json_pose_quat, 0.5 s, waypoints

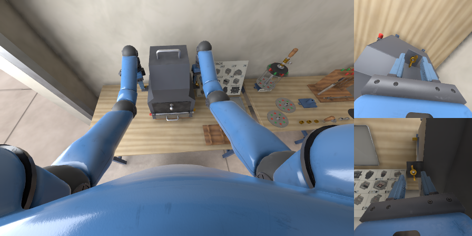R 712 -187 302, 0 0 -100, -18 98 0, 42. L 699 205 302, 0 0 -100, 95 32 0, 42. Base. Camera 95 -4 905, 48 -3 -88, -6 -100 0
{"right": {"position": [0.712, -0.187, 0.302], "rotation": [0.001, 0.090, -0.996, 0.001], "gripper": 0.042}, "left": {"position": [0.699, 0.205, 0.302], "rotation": [0.000, -0.584, -0.812, -0.002], "gripper": 0.042}, "base": [0.000, 0.000, 0.000]}

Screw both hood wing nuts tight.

{"right": {"position": [0.726, -0.189, 0.292]}, "left": {"position": [0.687, 0.228, 0.301], "rotation": [0.001, -0.206, -0.979, -0.002]}}
